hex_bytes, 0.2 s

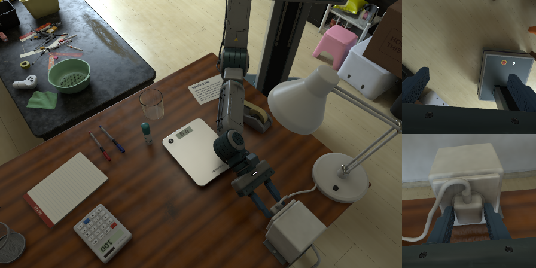R 199 805 317, 57 38 -72, -78 0 -62, 41. L 716 562 677, 0 100 0, -99 0 12, 110. Camera 1641, 0 82 57, 100 0 0

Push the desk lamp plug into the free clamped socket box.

7E87FE6FC8297E57F18307FF8007FF8008007FE000
